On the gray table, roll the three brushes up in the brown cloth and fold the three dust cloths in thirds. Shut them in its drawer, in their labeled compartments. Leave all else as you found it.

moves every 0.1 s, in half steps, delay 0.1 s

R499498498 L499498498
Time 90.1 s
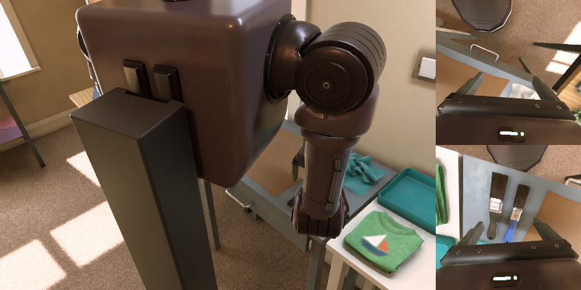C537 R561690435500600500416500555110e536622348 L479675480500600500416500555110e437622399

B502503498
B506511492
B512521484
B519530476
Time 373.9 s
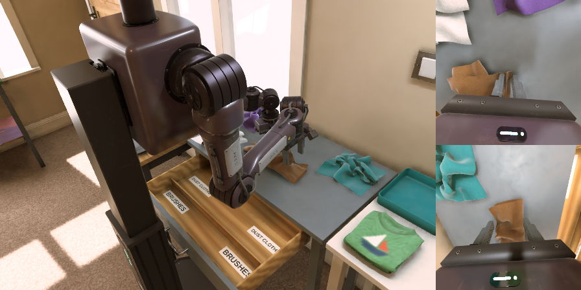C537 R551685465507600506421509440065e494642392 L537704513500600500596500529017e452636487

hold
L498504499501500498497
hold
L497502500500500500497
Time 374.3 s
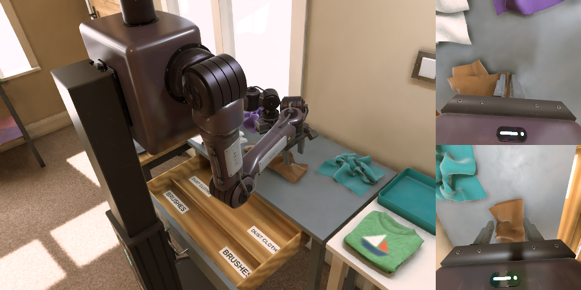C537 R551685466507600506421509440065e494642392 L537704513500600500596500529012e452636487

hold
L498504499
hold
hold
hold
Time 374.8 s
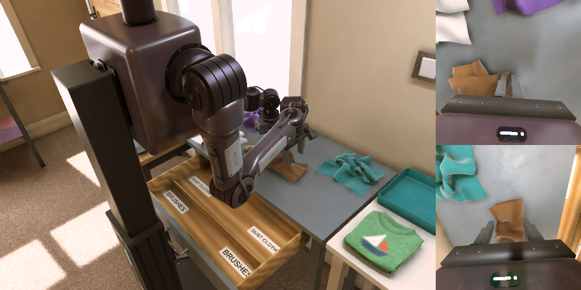C537 R551685466507600506421509440065e494642392 L537704513499600500596500529009e452636487

L498502499
hold
hold
hold
L498504499
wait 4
L498502499
hold
hold
L498502499498500499497
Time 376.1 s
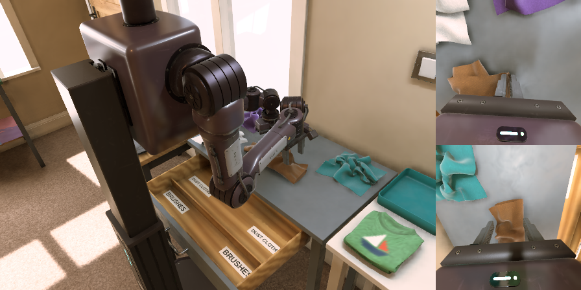C537 R551685466507600505421509440065e494642392 L537704513499600500596501529009e452636487

hold
hold
L497502500501500498500
L497502500501500498497
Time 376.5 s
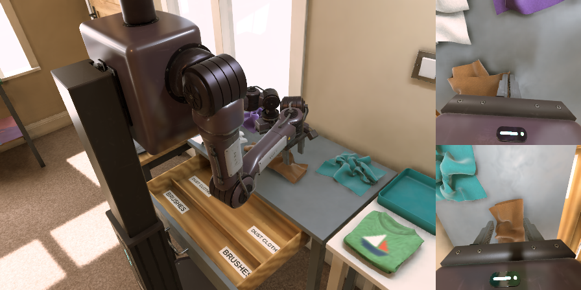C537 R551685466507600506421509440065e494642392 L537704513500600500596500529003e452636487

hold
hold
L498502499500500500506
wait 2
L493486502500494500500
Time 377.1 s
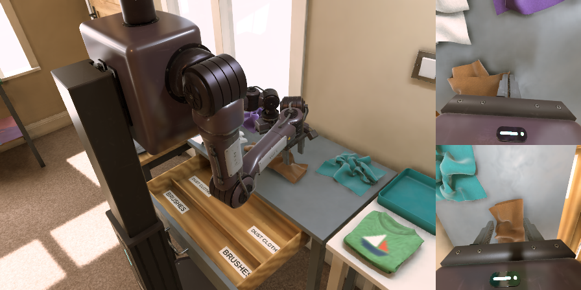C537 R551685466507600506421509440065e494642392 L537704513500600500596500529003e452636487

L486474505500488500500
L484468505500486500500
L485468503500486500500
L486468502501488498500
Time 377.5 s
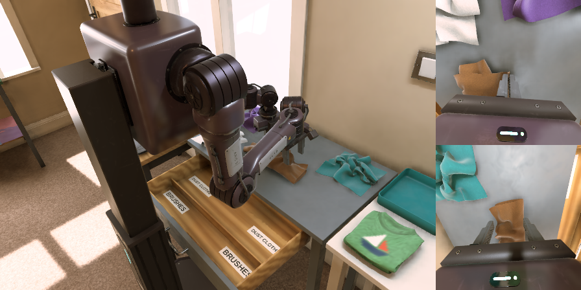C537 R551685466507600505421509440065e494642392 L535699514500600500593500537003e449637485

L483472499501490498500
L482472501501490498500
L483474499501490498500
L483472499502492497500
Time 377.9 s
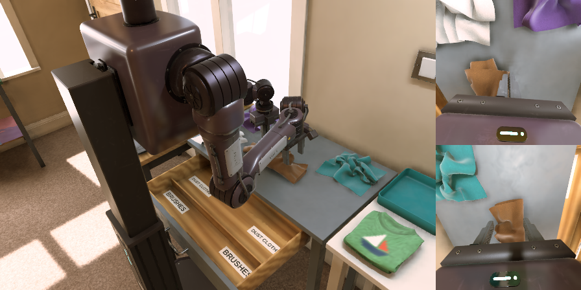C537 R551685466507600505421509440065e494642392 L532693514501600501590499544003e447638483

L481474498502492497500
L476474495502490497500
L474474491502490497500
L473474489504492495500
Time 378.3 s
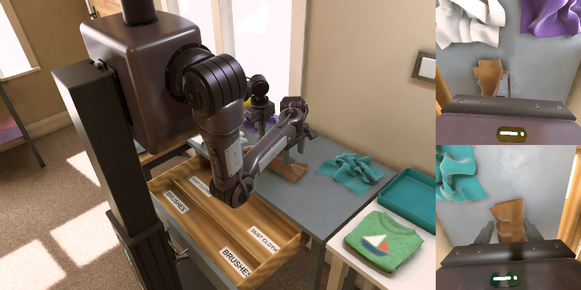C537 R551685466507600505421509440065e494642392 L527687513504600503586495551003e441641479

L473476489504492495500
L474476488504490495500
L474476488504490495500
L469482484504494495500
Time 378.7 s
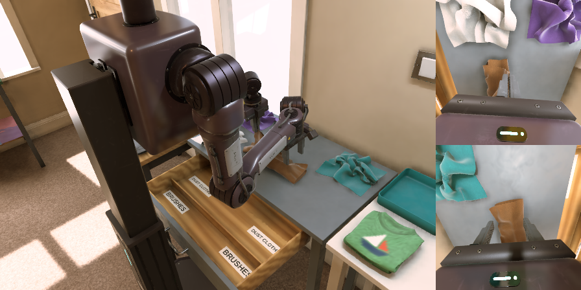C537 R551685466507600505421509440065e494642392 L522682511507600506583491555003e435642477

L467486480502496494500
L466488479502496494500
L466488479504498495500
L469488479504498495500
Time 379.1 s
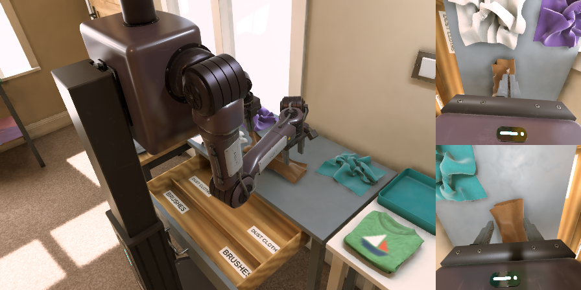C537 R551685466507600505421509440065e494642392 L516679508511599508580486559003e426643474

L470488480502496497500
L481492488501498498500
hold
hold
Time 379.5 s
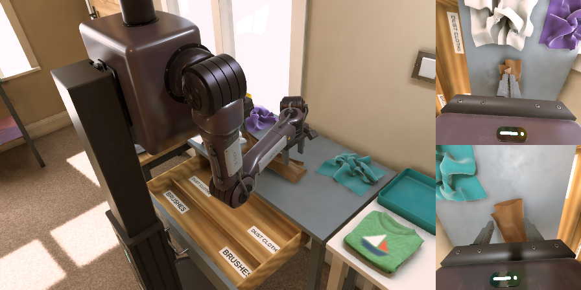C537 R551685466507600506421509440065e494642392 L510677504514599510578483560003e419643473

hold
hold
hold
hold
hold
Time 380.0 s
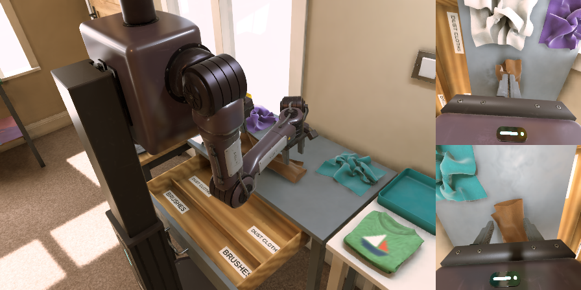C537 R551685466507600505421509440065e494642392 L510677504514599510579483559003e419643472

L498500499
hold
L501496498501500498500
L507488500502500497500
L513482503504500495500
L513482503
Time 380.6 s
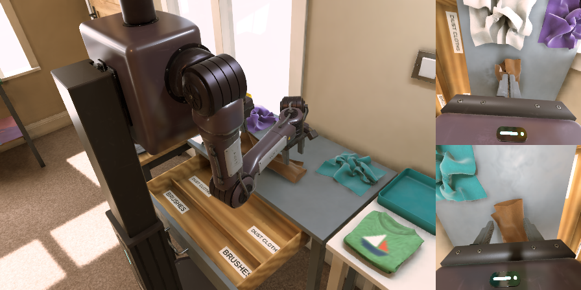C537 R551685466507600505421509440065e494642392 L511676504515598511578482559003e419643473

L513482503502500497500
L514482501504498495500
L514482501504498495500
L513482503504500495500
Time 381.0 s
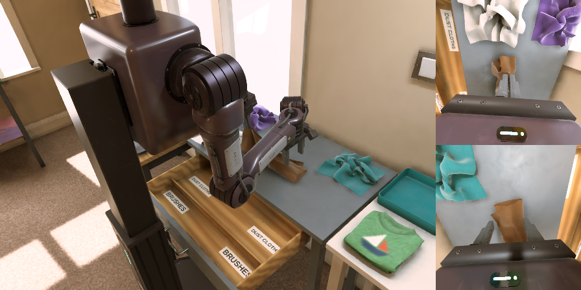C537 R551685466507600505421509440065e494642392 L515672505518597514577478559003e422643476

L510486500
L503492500
hold
L498498499
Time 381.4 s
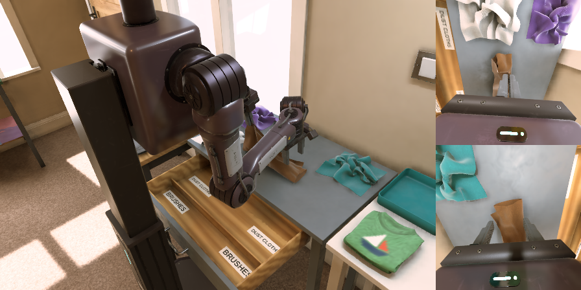C537 R551685466507600505421509440065e494642392 L517669505519597515577476559003e423643476

hold
R497498500501500498525 L493500492
R498494503 L483502482
R498490506501500498500 L475502473
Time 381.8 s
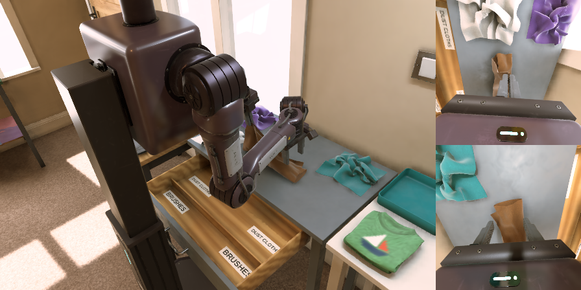C537 R551685466507600506421509440065e494642392 L516669504519597515577476559003e422643476

R497488508502500497500 L473502469
R497488508 L473502469
R497490508501500498500 L475502471
R496490509501500498500 L473508472
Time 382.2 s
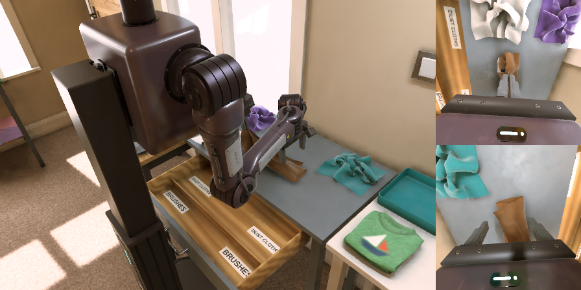C537 R551683467509599507421511440090e495642392 L511670499519597515577476559003e415642476

R492490514 L475516473496502502500
R488492519501500498500 L474520475495502504500
R485492519 L474522475496500505500
R487492517501500498500 L474522475498500506500
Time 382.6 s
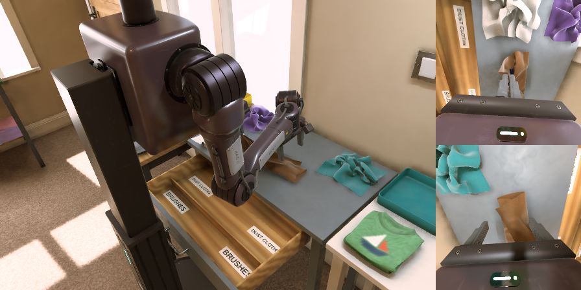C537 R549681471510599508421513440090e496642394 L505674492518598512578478559003e408641475

R487490517501500498500 L474522475496500505500
R487492517501500498500 L475524476496500505500
R484496518 L480528480495500506500
R481498518 L483530482495500506500
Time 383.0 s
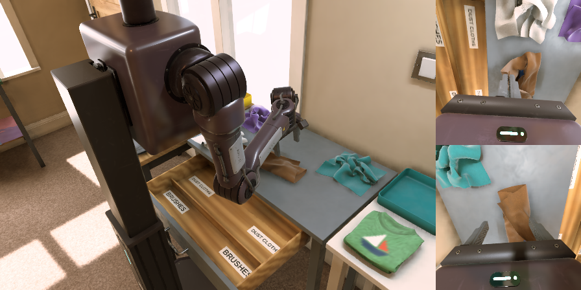C537 R547679475511599508421514440090e497642395 L500678488514598510579482559003e404640475

R481500518 L485532481495500506500
R481500518 L482532481495500506500
R481498518 L482532481496500505500
R485498513 L488522486498500503500
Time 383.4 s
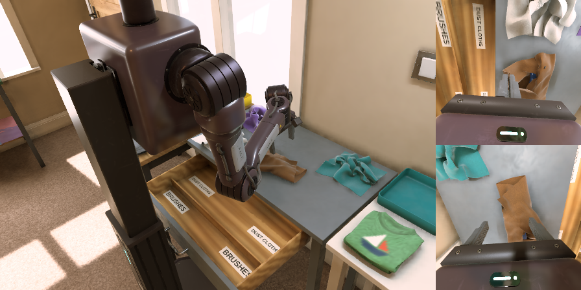C537 R542679480511599508421514440090e498641397 L496687484509599506580489560003e402640473

L493510492
hold
hold
hold
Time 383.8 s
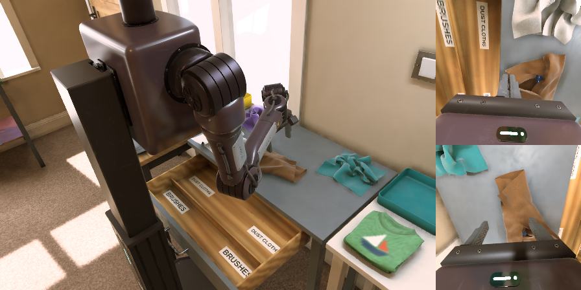C537 R541679481511599508421514440090e499641397 L495689482507600506580491560003e401639473

R498498499
Re506500495
hold
Re509500492
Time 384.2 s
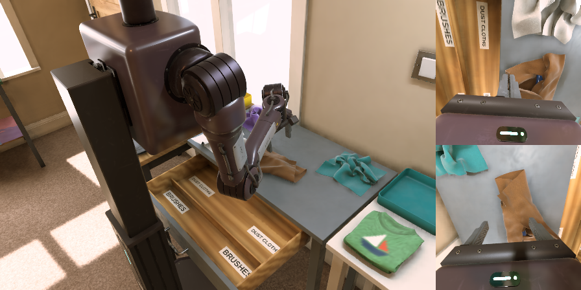C537 R541679481511599508421514440090e499641396 L495689482507600506580491560003e401639473

hold
R498498499500500500496e512500494
R488502506502500501500 L497502498501498498500
R472508517502500507500 L492506497504498495500
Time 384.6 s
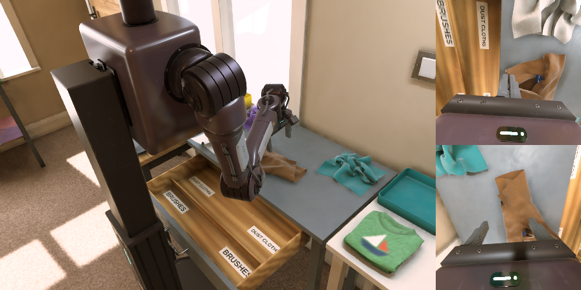C537 R541679481511599508421513440090e501641395 L495689482508600506580491560003e401639473

R463510522504500511500 L491508496506500492500
R460510522504498511496 L489510494507500490500
R462510524503498510500 L491508496504500491500
R462508524504500508496 L491508496504500491500
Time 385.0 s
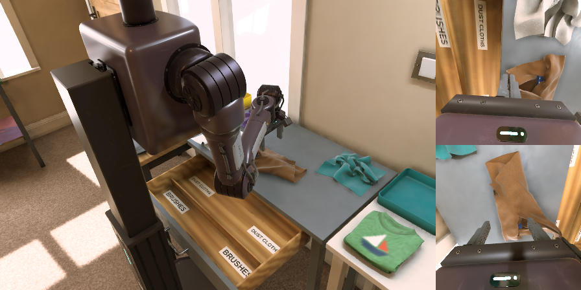C537 R533682486503599511421509440082e497641397 L493691482513599510578483560003e397637482

R465512519506500509500 L492508494506500492500
R478510509506500509496 L492508494506500492500
R492504501 L494506495
R498498499500500500496 L497502498501500498500
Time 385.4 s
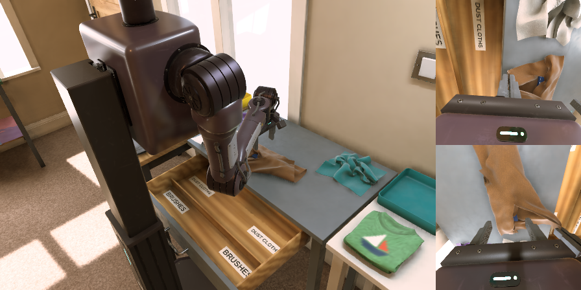C537 R527684490497599514420506440074e492641401 L491693481519597514577476559003e394633495

hold
R502500497500500500496 L501500496
hold
R500498497500500500496
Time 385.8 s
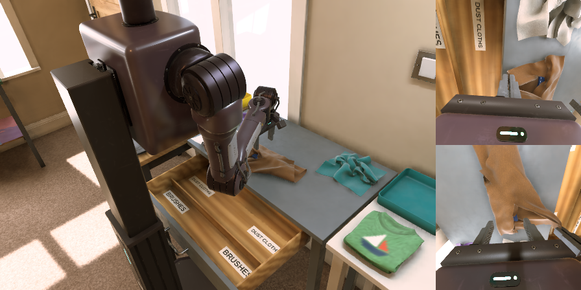C537 R528684490497599514420506440066e492641401 L491693481519597514577476559003e394633496

hold
R498498499500500500496
hold
R500498497500500500496
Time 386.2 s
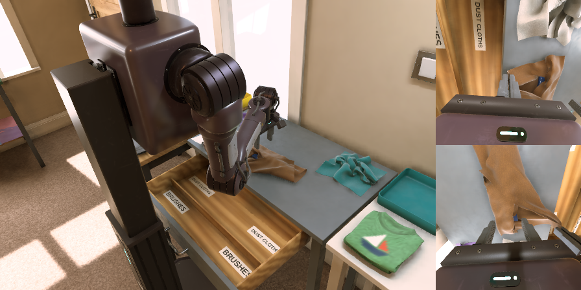C537 R527684490497599513420506440058e492641401 L491693481519597514577476559003e394633496

hold
R500498497503500500496
hold
R500500497500500500496
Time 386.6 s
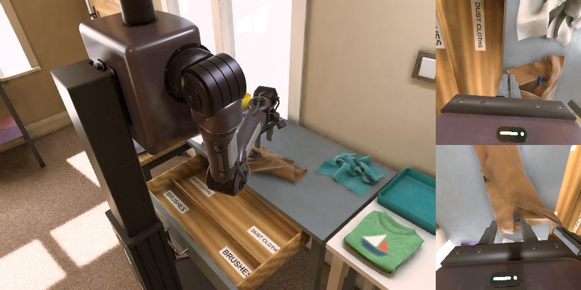C537 R527684490497599514420506440050e492641400 L491693481519597514577476559003e394633496

hold
R498498499500500500496
R498498499
R500498497500500500496
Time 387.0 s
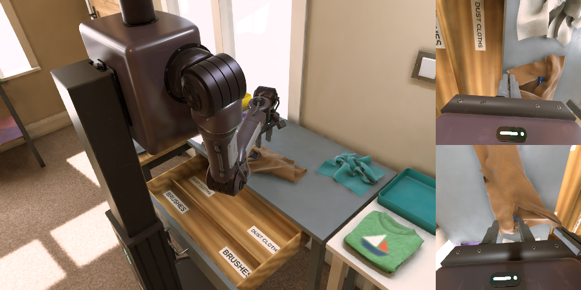C537 R527684490497599514420506440042e492641401 L492693481519597514577476559003e394633496

hold
R500498497500500500496
hold
R501500498500500500496
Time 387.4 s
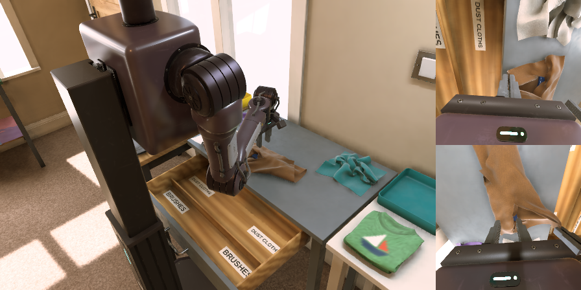C537 R527684490497599514420506440034e492641401 L491693481519597514577476559003e394633496

hold
R498498499500500500496
hold
R500498497501500498496
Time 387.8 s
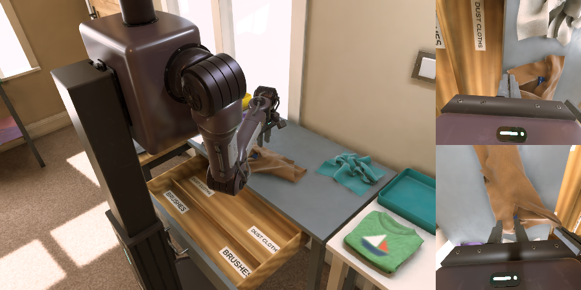C537 R527684490497599513420506440026e492641401 L492693481519597514577476559003e394633496

hold
R500500497500500500496
hold
R500498497500500500496
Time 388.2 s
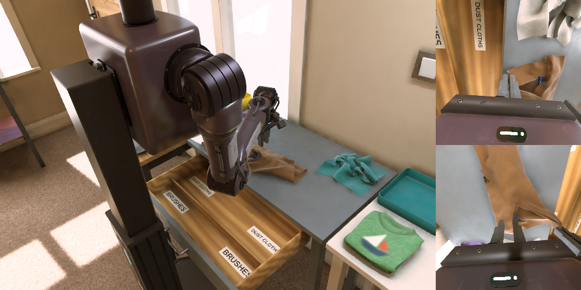C537 R528684490497599514420506440018e492641401 L491693481519597514577476559003e394633496

hold
R500498497500500500496
hold
R498500499502500501497
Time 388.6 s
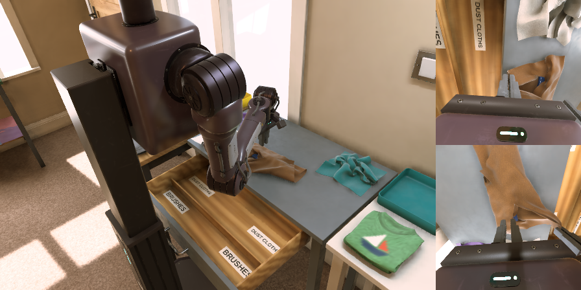C537 R528684490497599513420506440009e492641401 L491693481519597514577476559003e394633496

hold
R500498497500500500497
R500498497
hold
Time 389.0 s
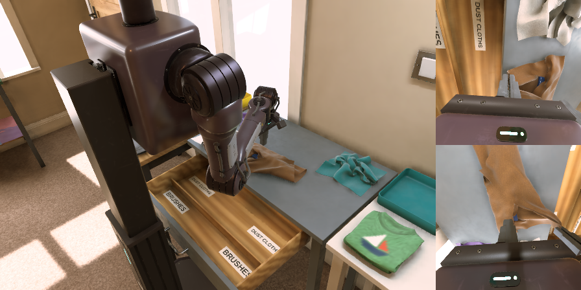C537 R527684490497599514420506440000e492641401 L491693481519597514577476559003e394633496

hold
hold
L495502496506500492500
L492508494512500484500
L488512499512502484500
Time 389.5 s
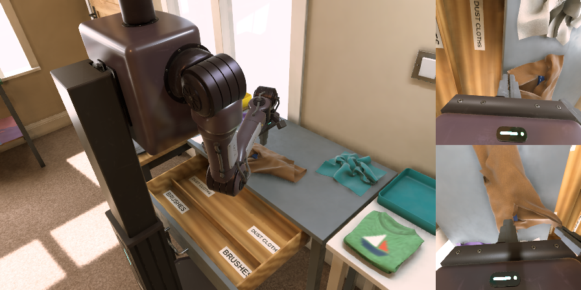C537 R527684490497599514420506440000e492641401 L491694480525595519576469558003e397628510

L486512502511500486500
L485510496510500487500e560458573
L484508501508500489500e557468551
L487506497505500494500e535482527
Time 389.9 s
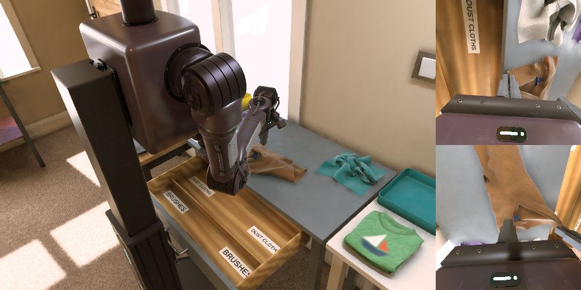C537 R528684490497599514420506440000e492641401 L489696481533591525572459555003e407620525

L494502501504500498500e511494509
hold
hold
L498498496
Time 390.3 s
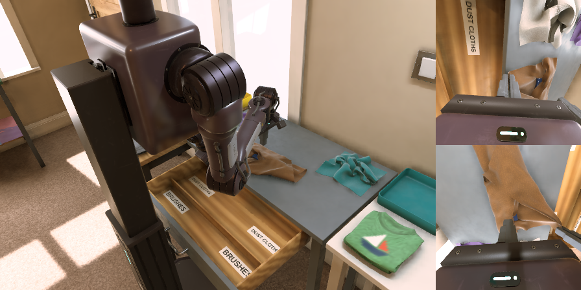C537 R527684490497599514420506440000e492641401 L487697482535590527572456554003e412618528

hold
hold
R501498498 L500498497
R502498497 L502498497 B499501500
hold
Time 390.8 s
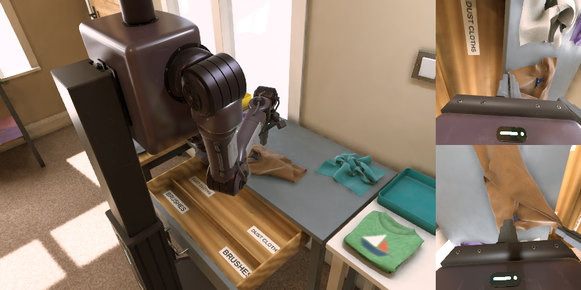C537 R528684490497599514420506440000e492641401 L488697482535590527572456554003e412618528

hold
hold
L500500497
hold
